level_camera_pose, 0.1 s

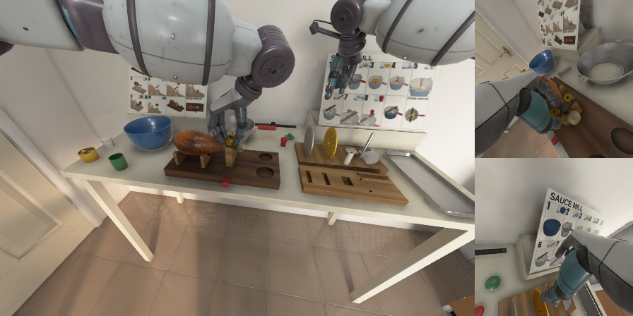R 369 152 624, 1 100 -1, 77 0 64, 59, tips 21 4 153, 21 112 155, 9 54 93. L -25 249 442, 2 100 1, 87 -1 -49, 24, tips 21 -36 154, 33 -80 155, 9 -80 155. Base. Head 0 36. Camera 394, 0 59 80, 100 0 0
R592538406501600499577500564059t500500500i500500500m500500500 L494562360502600501587499451024t500500500i500500500m500500500 B500500500 E500500

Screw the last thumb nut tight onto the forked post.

Rm500500499 L494563360501600501591500457015t500495500i500506500m500505500
